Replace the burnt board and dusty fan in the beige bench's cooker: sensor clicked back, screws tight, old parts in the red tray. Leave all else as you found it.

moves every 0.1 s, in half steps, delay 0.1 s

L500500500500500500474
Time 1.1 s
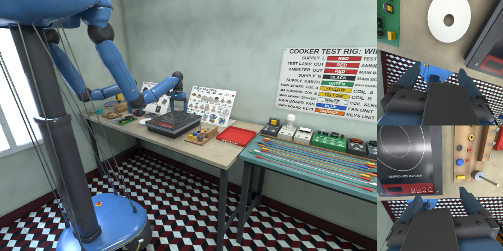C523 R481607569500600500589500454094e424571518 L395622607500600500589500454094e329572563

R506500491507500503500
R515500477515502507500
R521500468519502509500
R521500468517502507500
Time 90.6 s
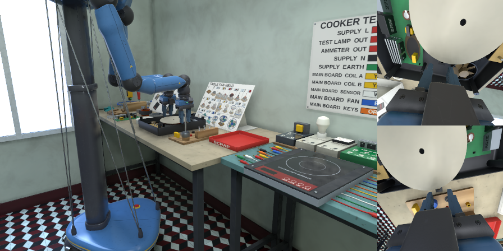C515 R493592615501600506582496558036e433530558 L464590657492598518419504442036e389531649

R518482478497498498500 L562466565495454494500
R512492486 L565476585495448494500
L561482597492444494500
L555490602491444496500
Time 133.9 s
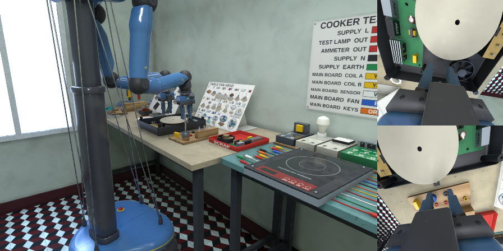C515 R494588614501600505583496556038e442532550 L463588657501600505418503443035e385532636

hold
R499502502 L500500500
hold
hold
hold
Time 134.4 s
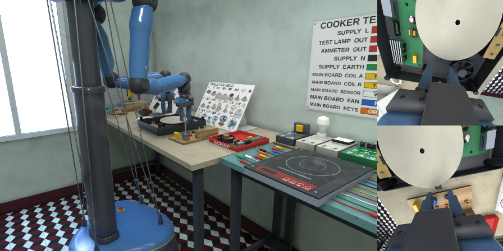C515 R493590615501600506582496557038e442532549 L463588657500600505418503443035e385532636

R499520502 L502522497
R498542503 L505542493
R496546502 L505546496501498498500
R497538500 L503540500
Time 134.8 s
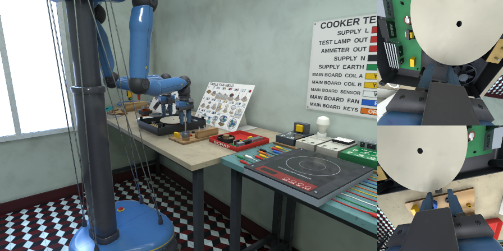C515 R493596615501600506582496557038e443532550 L464594656500600505418503443035e385532636

R497522500 L500524500
hold
R500500500
R500500500500500500471 L498498499500500500473
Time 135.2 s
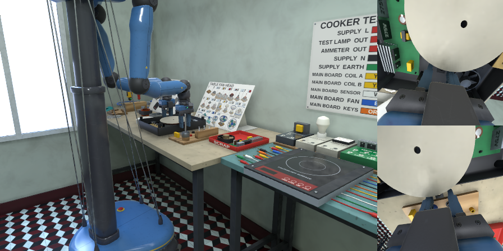C515 R492600615501600506582496557038e443532550 L464598656501600506419504442035e385532636

hold
L500500500
hold
hold
